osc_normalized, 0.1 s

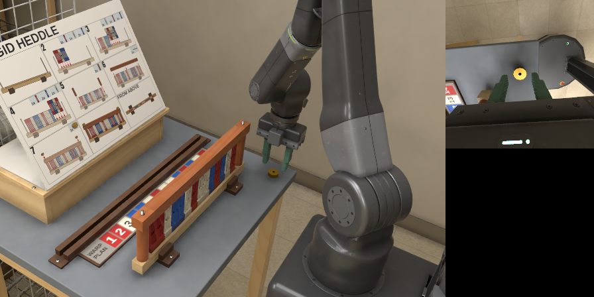R 325 -243 48, 0 0 -100, -100 0 0, 44. Base. Camera -11 744 801, 36 -73 -58, -86 -50 9

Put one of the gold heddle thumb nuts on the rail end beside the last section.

[-0.003, 0.000, -0.046, 0.000, 0.000, 0.000, 0.21, 0.000, 0.000, 0.000]
